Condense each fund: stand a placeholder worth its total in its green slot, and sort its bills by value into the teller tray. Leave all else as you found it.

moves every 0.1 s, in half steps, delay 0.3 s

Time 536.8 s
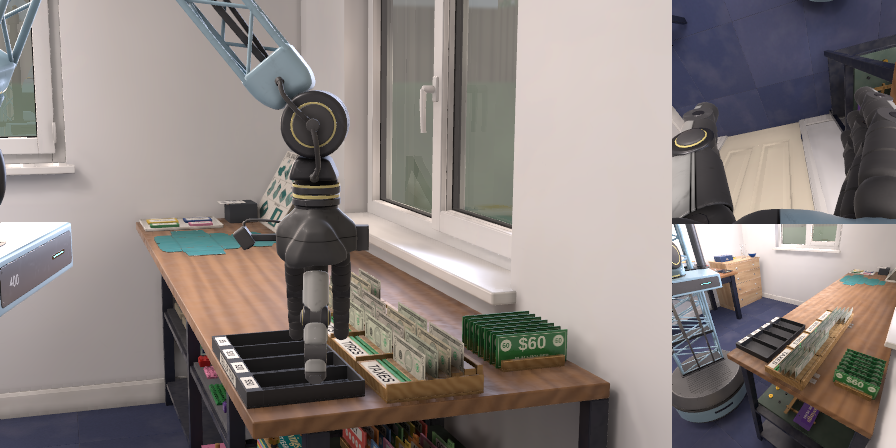C509 R493590527500600500501500600153t500408676i530590678m500590678r470590678e414438536

hold
Ri500503499r500503499
Ri500513494r500513494
Ri500520490r500520490
Ri500528482r500528482
Ri500522485r500522485
Ri500515489r500515489
Ri500508494r500508494
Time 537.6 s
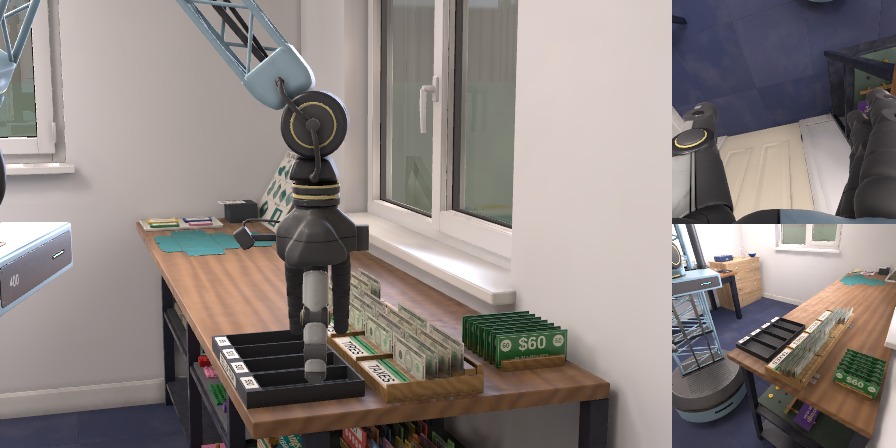C509 R493590527500600500501500600153t500408676i530609669m500590678r470609669e414438536

hold
hold
R500494500t500504500m500497500
R500484500t500507500m500493500
R500484500t500510500m500490500
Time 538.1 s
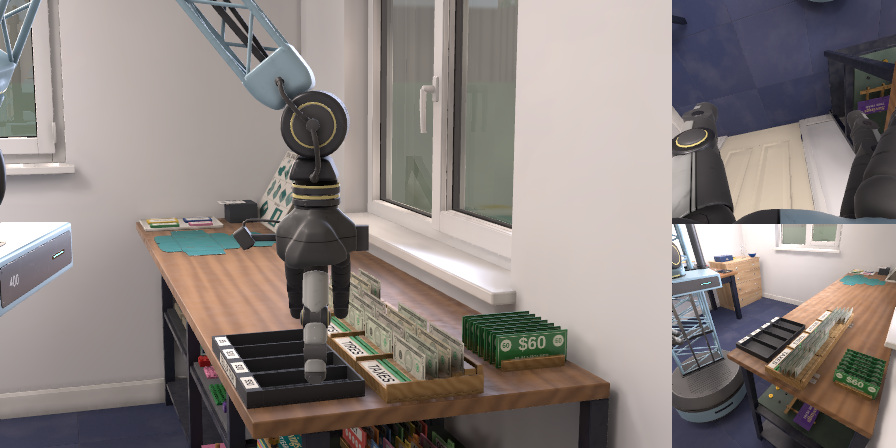C509 R493590527500600500501500600153t500407676i530624657m500590678r470624657e414438536

R500492500t500511500m500489500
R500498500t500510499m500490499
Rt500508499m500490499
Rt500506499m500490499
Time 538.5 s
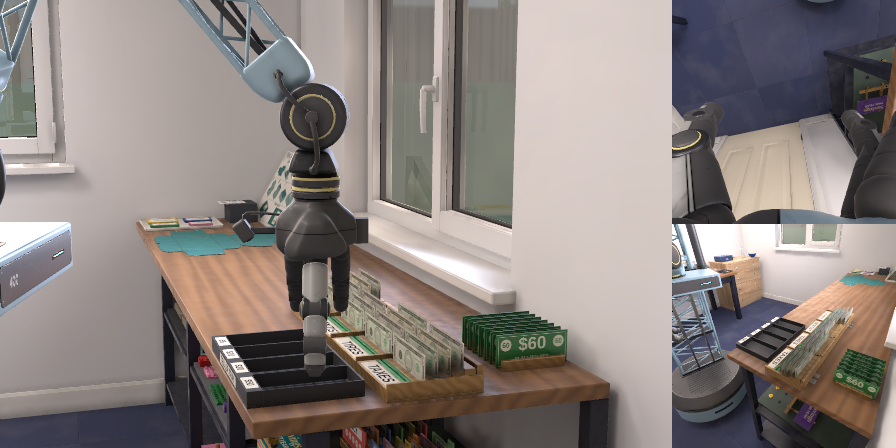C509 R493588527500600500501500600143t500416676i530625657m500581679r470625657e412437537

Rt500506500m500489500
Rt500507500m500489500
Rt500508500m500488500 B500500502
Rt500508500m500488500 B502500507
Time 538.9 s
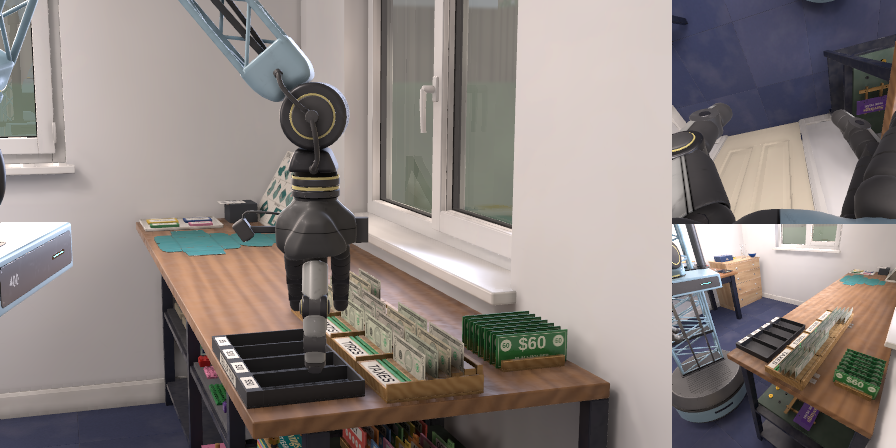C509 R493587527500600500501500600120t500425676i530625657m500568678r470625657e412437537

Rt500509500m500488500 B505500517
Rt500509500m500488500 B508500527
R502500502t500509500m500488500 B511500536
R502500502t500509500m500488500 B513500544
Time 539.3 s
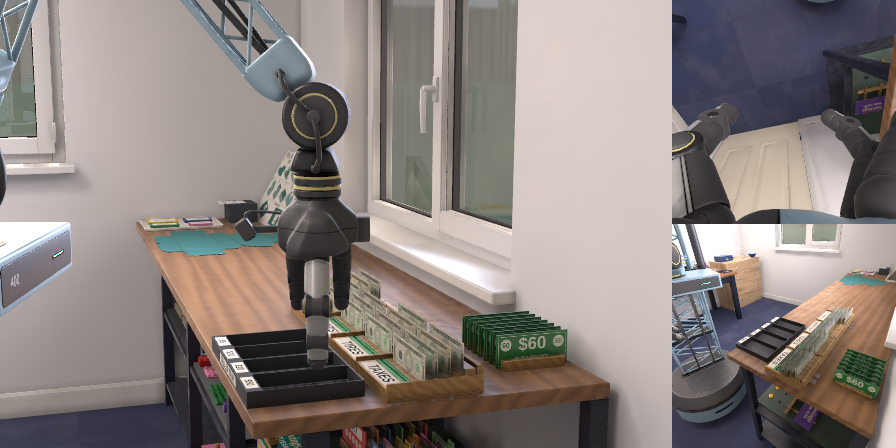C509 R495587531500600500499500600096t500434676i530625657m500553678r470625657e414437538

R502500502t500509500m500488500 B515501551
Rt500509500m500488500 B517501558
Rt500510500m500488500 B519501564
R500500502t500511500m500488500 B520501569
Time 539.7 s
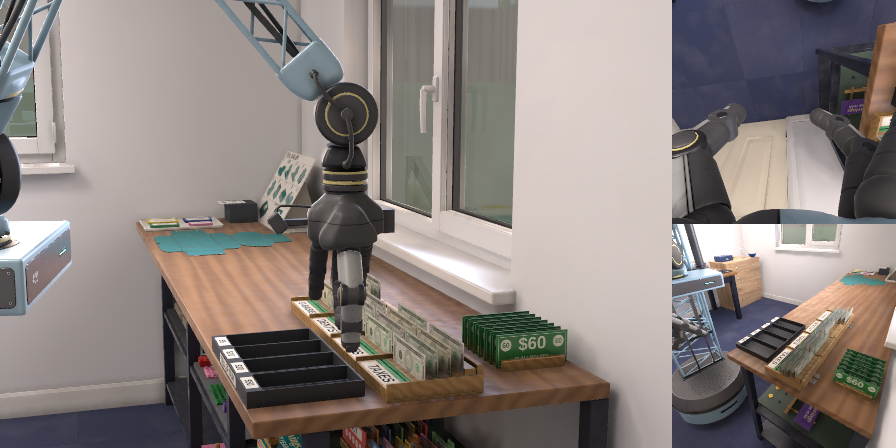C509 R504588547500600500489500599075t500443676i530625657m500540678r470625657e421437545

Rt500512500m500489500 B521502574
Rt500512500m500489500 B522502576
Rt500512500m500489500 B523502577
Rt500512500m500495500 B523502576
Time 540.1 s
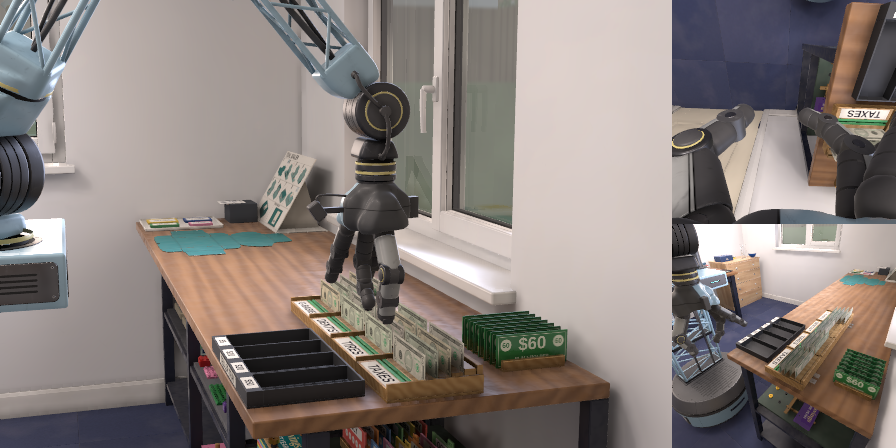C509 R515587580500600500470500595050t500453676i530625657m500526678r470625657e434437560

Rt500513500m500495500 B523502576
Rt500513500m500498500 B522502574
Rt500513500 B521502571
R500500500t500506500 B520502567
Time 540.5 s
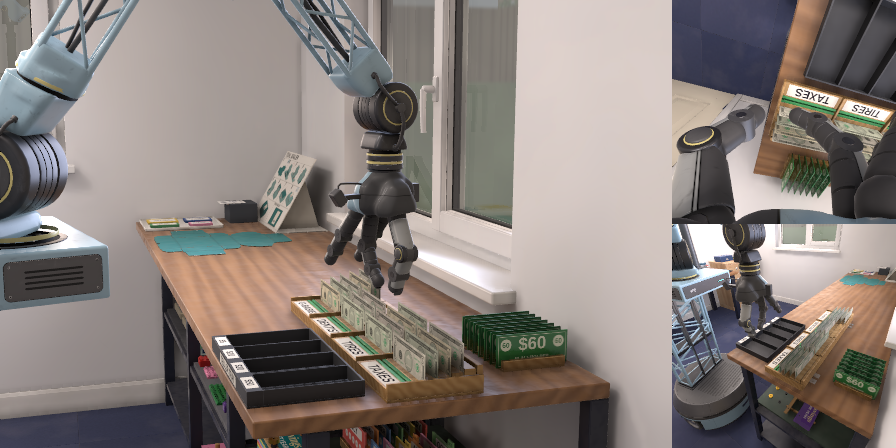C509 R519587621500600500449500586027t500467676i530625657m500516678r470625657e445437583

Rt500503499i500498502m500494498r500498502 B518501562
Rt500502500i500499500m500499500r500499500 B516501555
Rt500505500 B514501549
R500498498t500505499m500496499 B512501541
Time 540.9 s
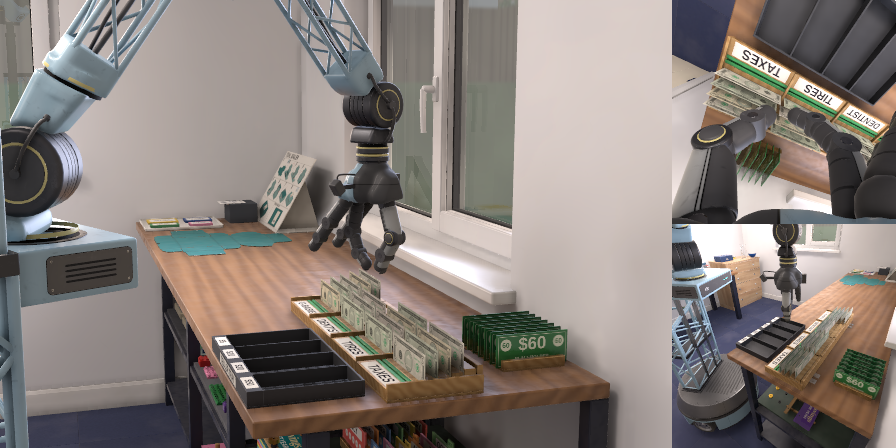C509 R516587658500600499432500573013t500479676i530625657m500514678r470625657e451437606

Rt500501500i500503497m500502501r500503497 B509501532
R501500496t500501500m500501500 B507501523
Rt500501500i500503497m500503501r500503497 B504501515
R502500498
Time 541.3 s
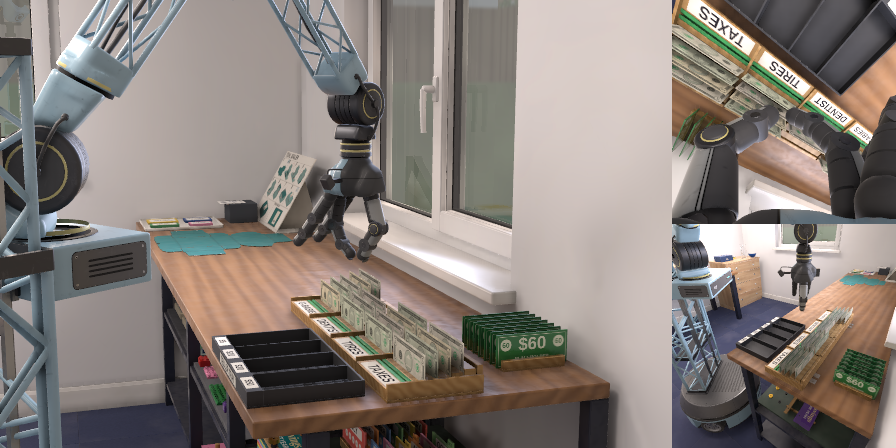C509 R509587681500600499422501563006t500482676i530619662m500511677r470619662e452437622

hold
Ri500503497r500503497
Ri500503497r500503497
Ri500504497r500504497
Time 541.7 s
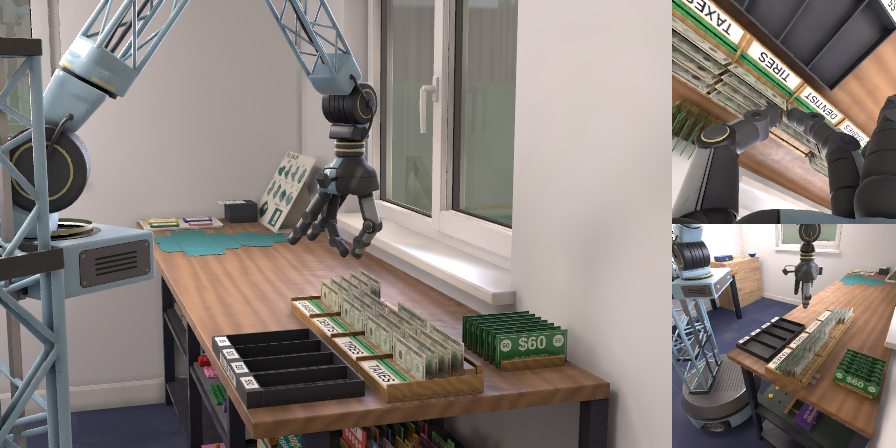C509 R507587686500600499420501560007t500483676i530618663m500513678r470618663e452437627

Ri500505496r500505496
hold
Ri500505496r500505496
Ri500505496r500505496
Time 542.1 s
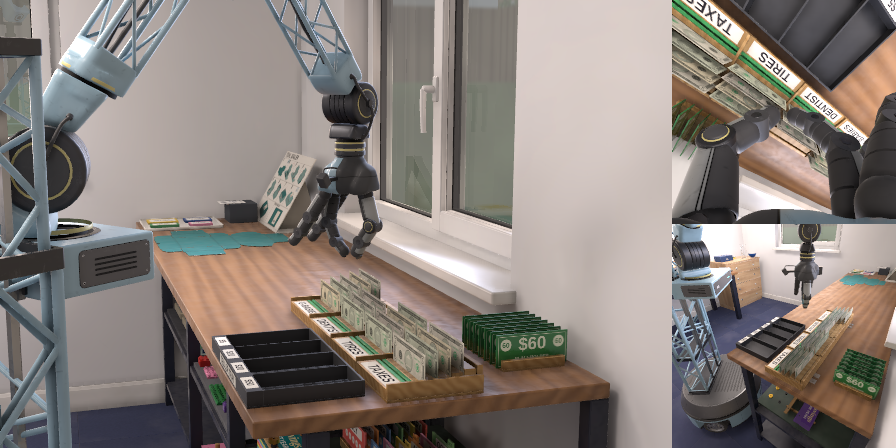C509 R507587686500600500420500560007t500483676i530618663m500513678r470618663e452437627

hold
B500500500
R518504504500504500500i500502498r500502498
R543508509500510500500
R574516516500518500500
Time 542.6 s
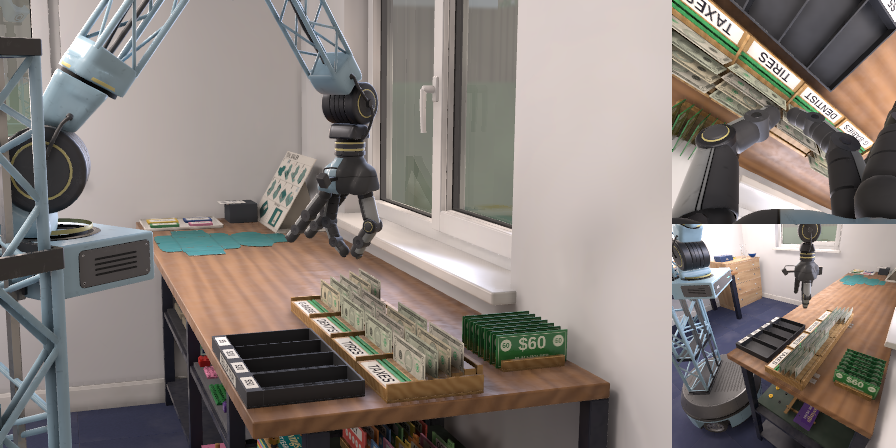C509 R507587686500600500420500560007t500483676i530623659m500513678r470623659e452437627

R596520520500524500500
R610524523500526500500
R615524524500528500500
R615524524500528498500i500503497
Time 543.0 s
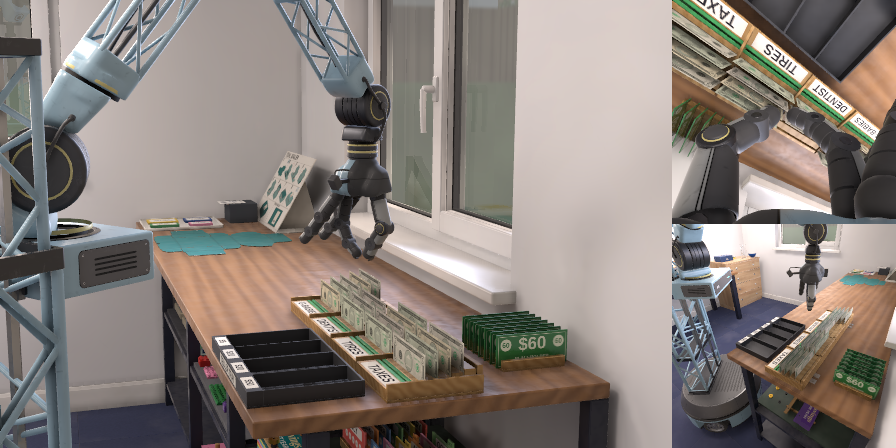C509 R516589688500600500425500566007t500483676i530623659m500513678r470623659e457441629

R616524522500528498500r500503497
R615524524500528498500
R618526523500528498500
R617524525500528498500
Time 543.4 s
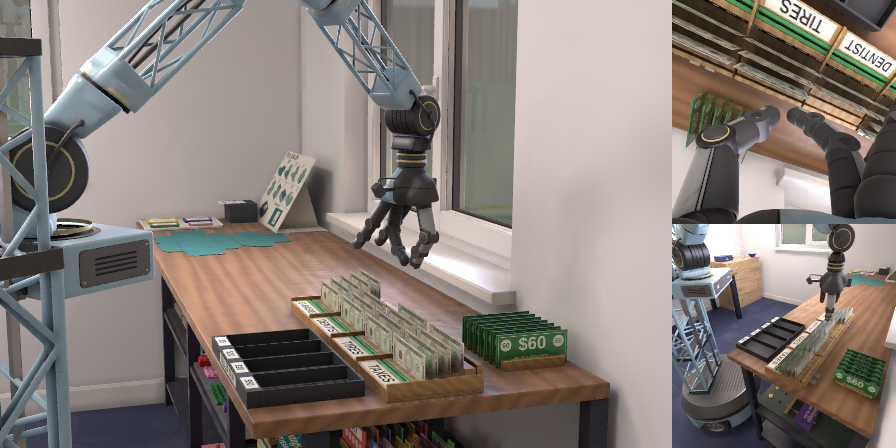C509 R543594693499600499442500581007t500483676i530623659m500513678r470623659e475458636

R615526524500528498500
R602536522501524496500
R583552515501520496500
R551554511502512498500
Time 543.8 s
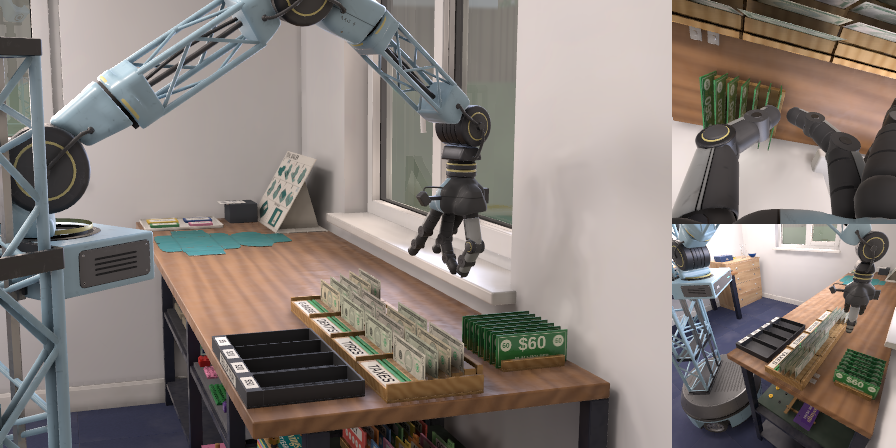C509 R565599698499600499457500590007t500483676i530622659m500513678r470622659e484472641

R525552505502506498500
R508532502
R500512500
hold
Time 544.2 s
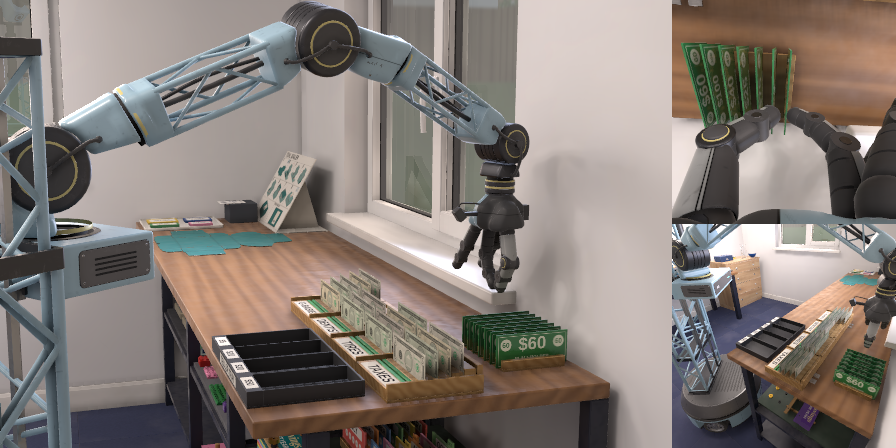C509 R583608701499600500471500596007t500483676i530622659m500513678r470622659e494492647

hold
R487512503
R474524507498498500500
R476528507
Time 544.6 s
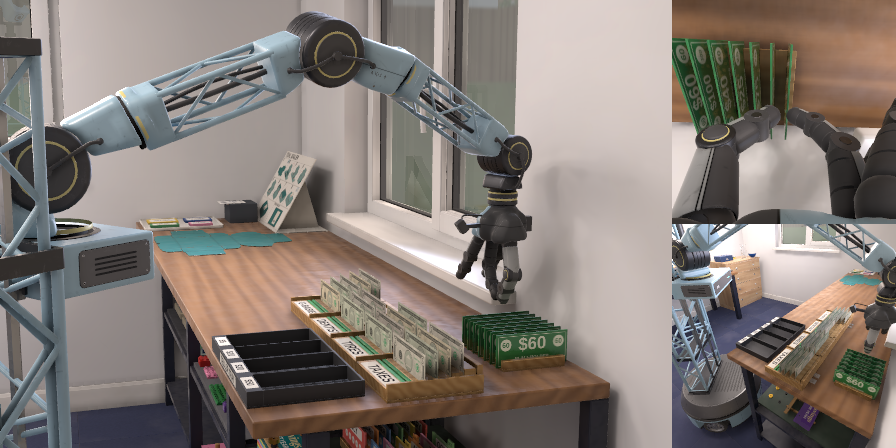C509 R583613701500600500472500596007t500483676i530622659m500513678r470622659e495494647

R487526503
R496524499
R500518500
R500516502
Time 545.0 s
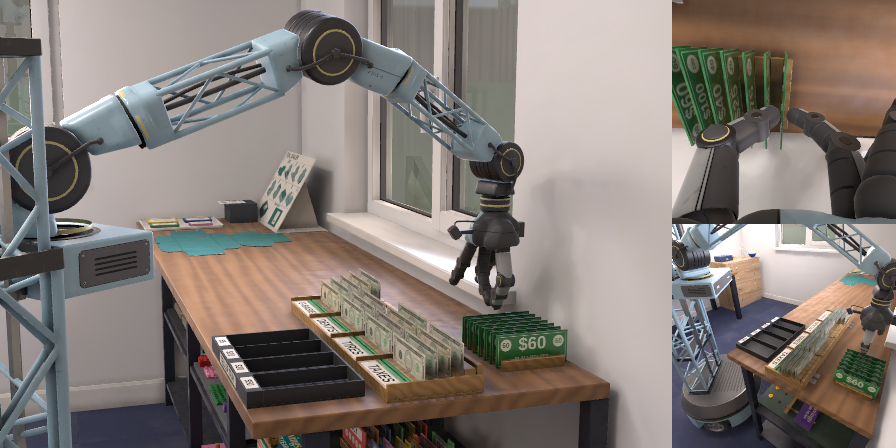C509 R580617702500600499471501596007t500483676i530622659m500513678r470622659e494494648

R498516500
R498512500
hold
hold
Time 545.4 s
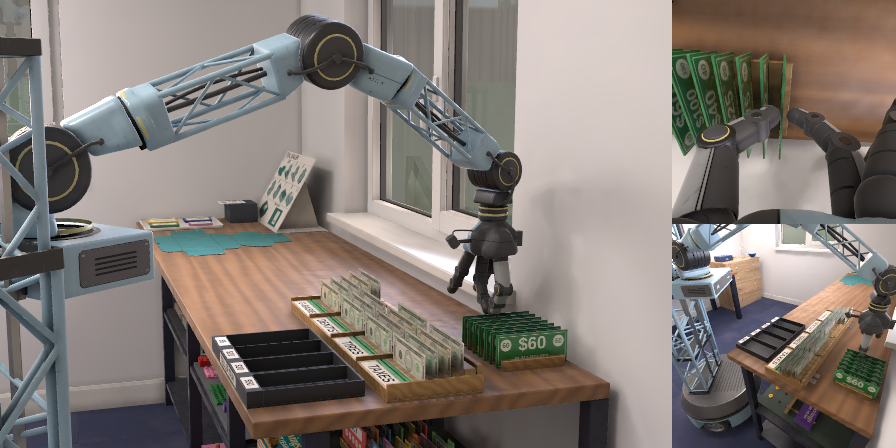C509 R579621702500600499471500596007t500483676i530622659m500513678r470622659e495496649

hold
Rt500503500i500502498m500497500r500502498
Rt500504500m500495500
Rt500504500
Rt500504500m500495500r500503497
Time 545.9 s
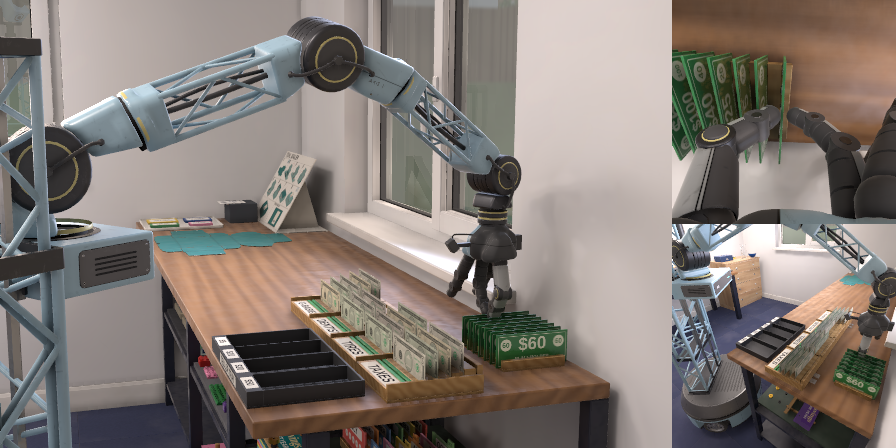C509 R579623702500600499471500596007t500484676i530622659m500513678r470622659e495497649

R500492500t500502499m500496498
R500480500t500506497i500500499m500489495r500500499
R500462500t500511495i500496503m500482491r500497503
R500444500t500512494i500493505m500481490r500494505
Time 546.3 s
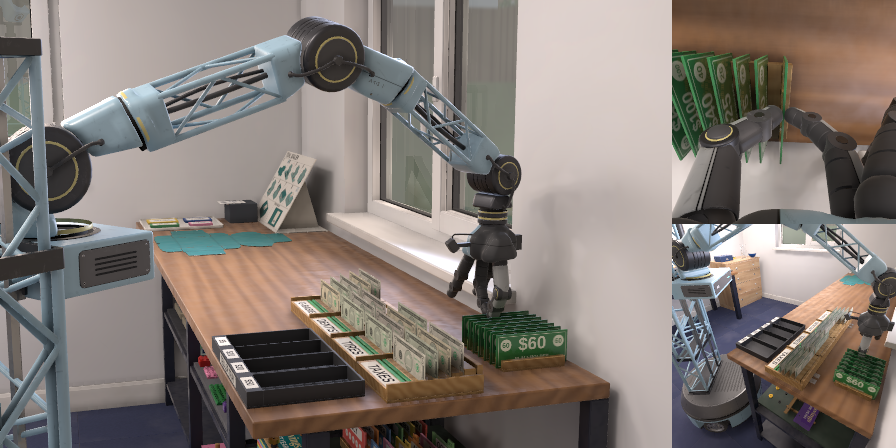C509 R579623702500600499471500596000t500486676i530621660m500510679r470621660e495497649

R500426500t500512495i500494505m500481491r500493505
R500414500i500496503r500493505
R500418500i500498501m500481491r500494504
R500438500500500500500t500512495r500493504
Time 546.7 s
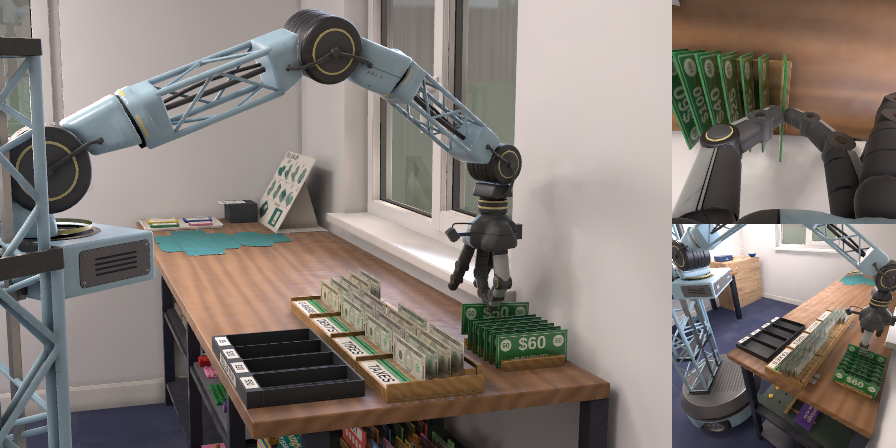C509 R579615702500600500471500596000t500487675i530614666m500508678r470617664e493492648

R500462500
Ri500495503r500493504
Ri500494503r500493504
hold
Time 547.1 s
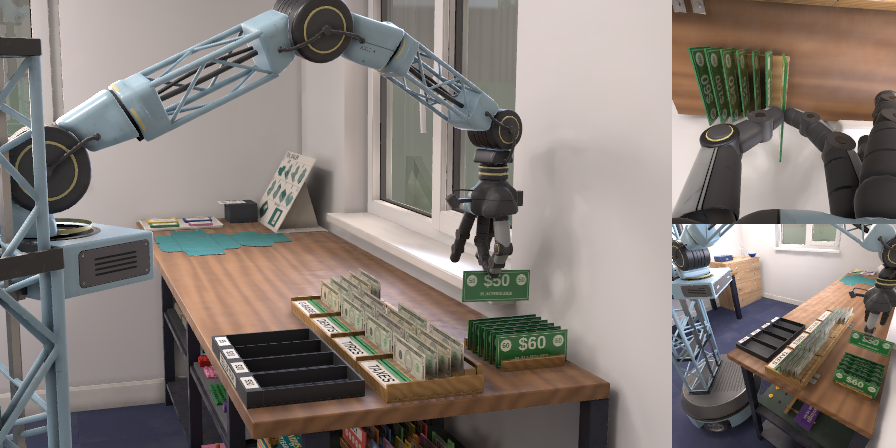C509 R579599703500600500471500596000t500488675i530608670m500508678r470609669e490484647

Ri500495502r500495503
R486498507500492500500i500495503
R463498519500482500500i500494503r500498501
R433496535502470500500
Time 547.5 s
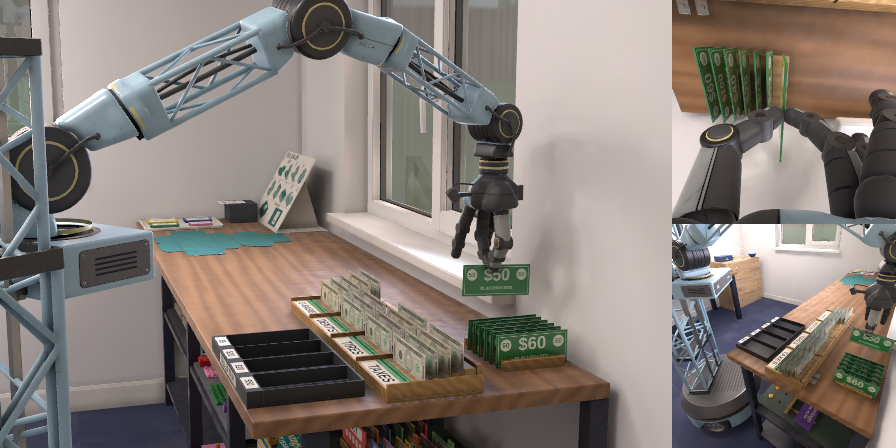C509 R579597702500600500471500596000t500488675i530603673m500508678r470601674e489483646

R408496550502456500500
R394496557502448500500
R387496562502446500500i500498500r500499500
R387496562502448502500
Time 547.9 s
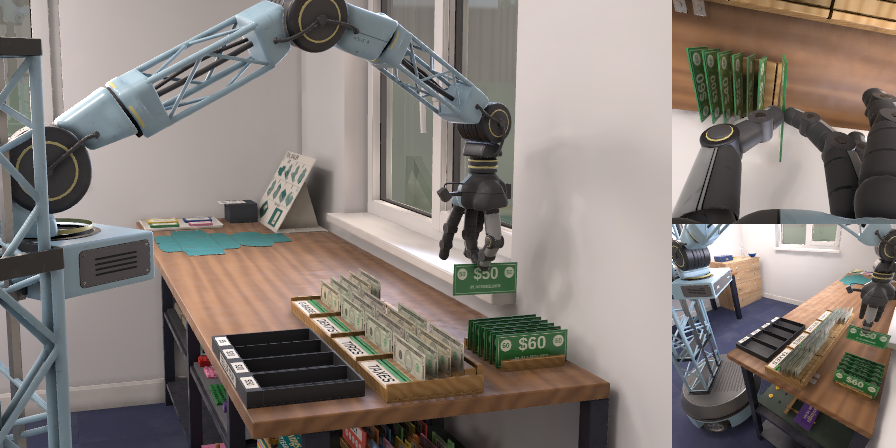C509 R569597708500600501455499590000t500488675i530596676m500508678r470598676e485476647

R387496560502446502500
R387496560502446502500r500498501
R387496560500446502500
R387496562499446504500
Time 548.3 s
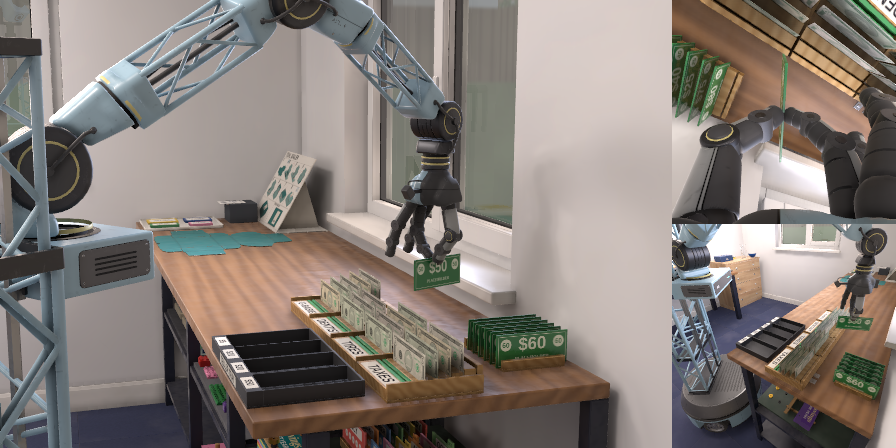C509 R549597719500600501428499569000t500488675i530594676m500508678r470597676e479469649

R387498562501448504500e483490515
R387496560502448502500e484492517
R387494560502446502500
R387500560500446502500
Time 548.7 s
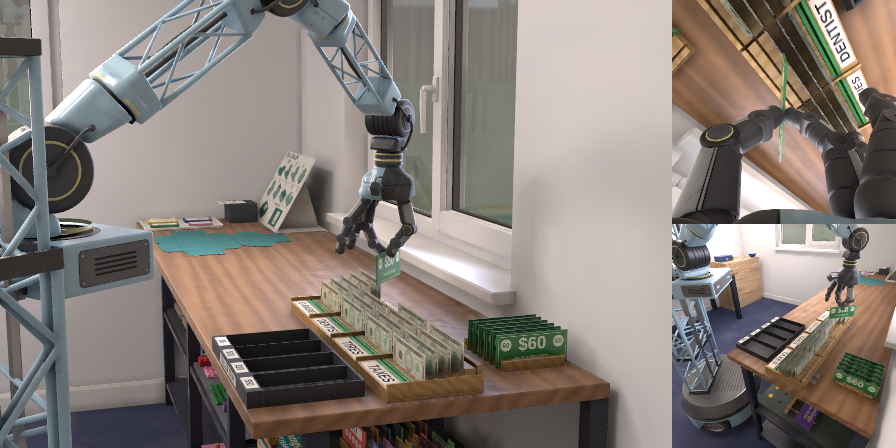C509 R525596733498600501406498534000t500488675i530594676m500508678r470595676e473464652

R390508558499448504500
R410526550499458504500
R442556535502472502500
R472574519502484502500
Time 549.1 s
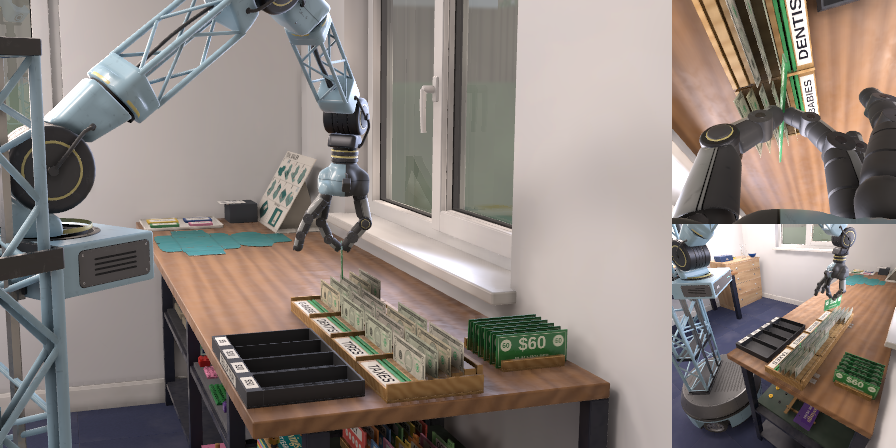C509 R498596747496600499401496490000t500488675i530594676m500508678r470595677e468463659

R492572507
R502552502
R502530500
hold
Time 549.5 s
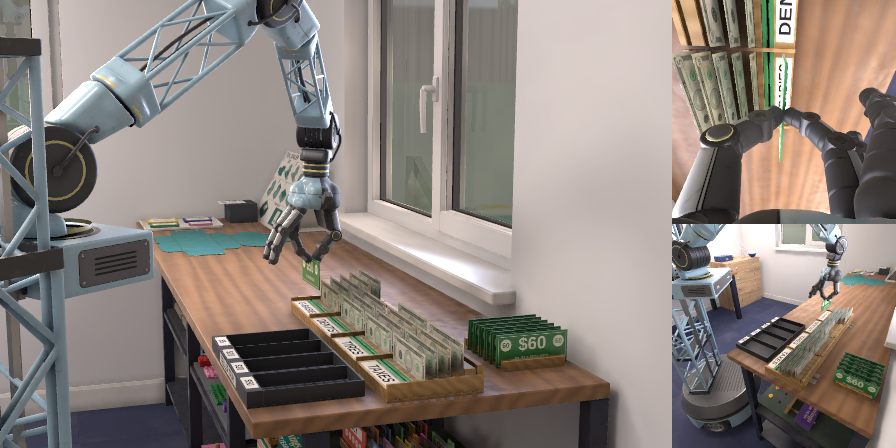C509 R487606754495600498404495472000t500488675i530594676m500508678r470595677e469468665

R500502498
hold
hold
hold
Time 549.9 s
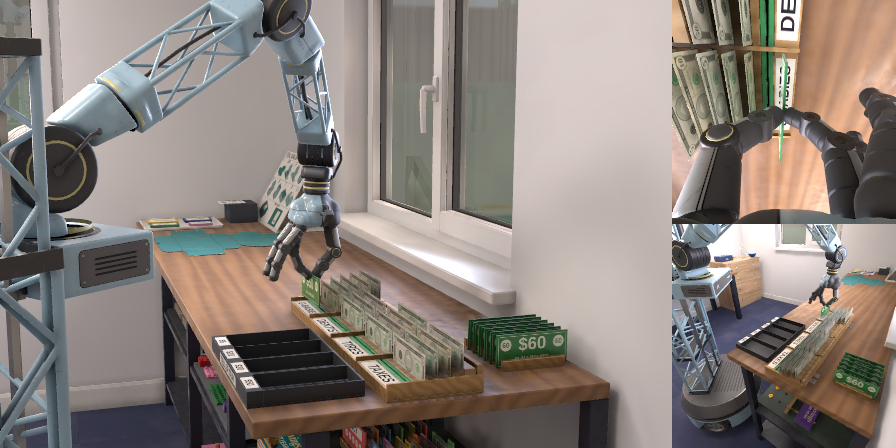C509 R487614754495600498404494472000t500488675i530594676m500508678r470595677e471473668

R511500504502500500500
R523504509504498501500
R529506508505498503500
R527508508505500503500
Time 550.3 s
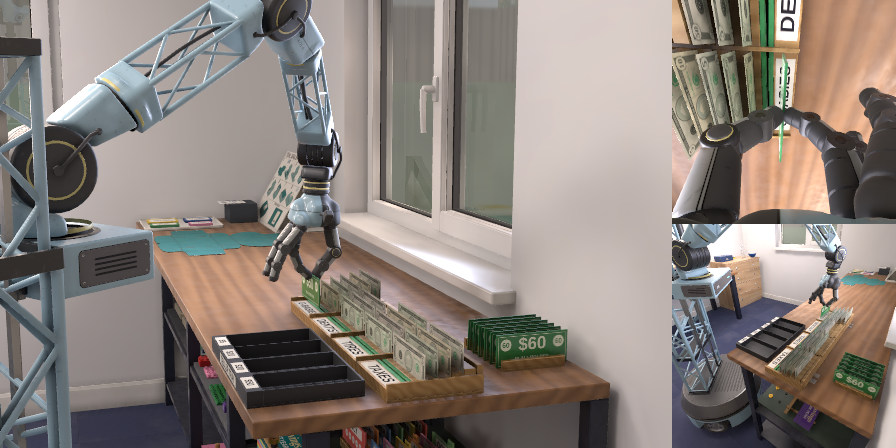C509 R487614754495600499404494472000t500488675i530594676m500508678r470595677e471473668

R517508506
R505508503
R500508502
R498510500
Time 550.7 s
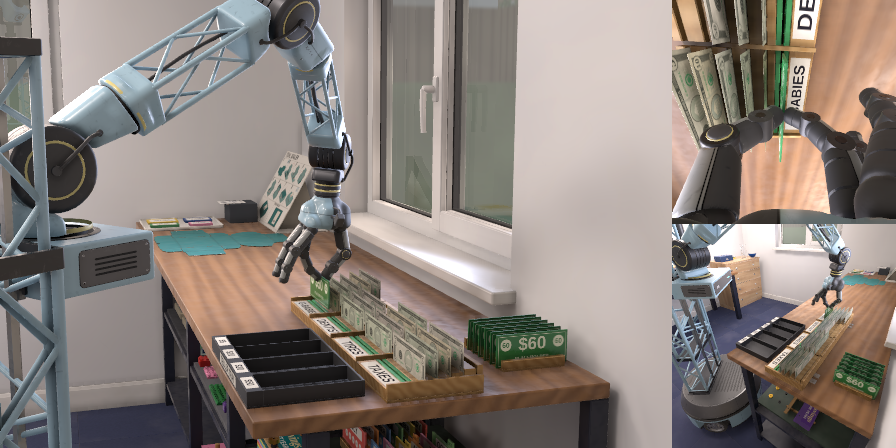C509 R493615756493600502405494471000t500488675i530594676m500508678r470595677e475476666

R500514500
R500514500
R500514500
R500516498
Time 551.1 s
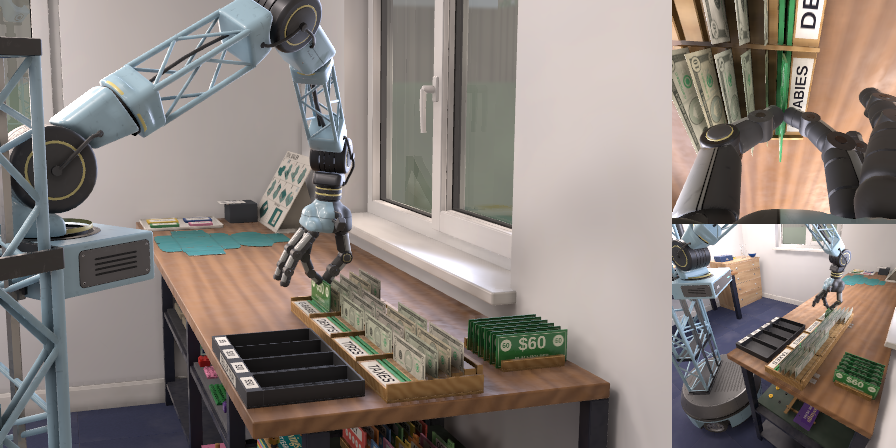C509 R493618756493600502405494471000t500488675i530594676m500508678r470595677e475478667

R500518498
R500516500
R500512500
R500510500
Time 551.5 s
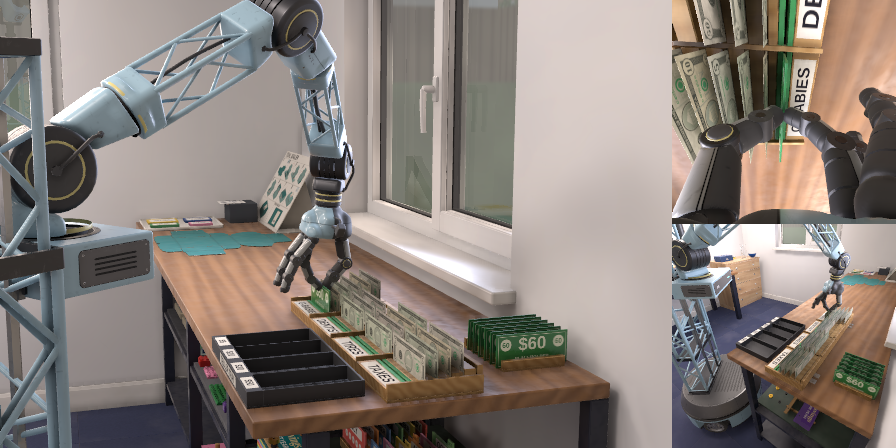C509 R493621756493600502405494471000t500488675i530594676m500508678r470595677e476480668

hold
hold
hold
Rt500509496m500485493
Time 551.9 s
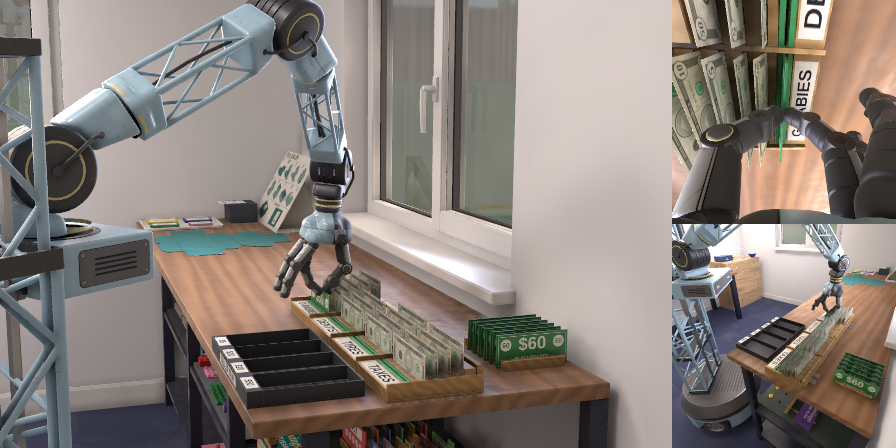C509 R493623756493600502405494471000t500488675i530594676m500508678r470595677e477481669

R500498500t500503499m500495498
Rt500499500m500501500
R500498500
R500496500t500499500
R500490500t500499500m500500499
R500470500t500498500i500502499m500502500r500502499
R502446498498502498500m500502500
R512422490496506491500i500510495m500503500r500510495
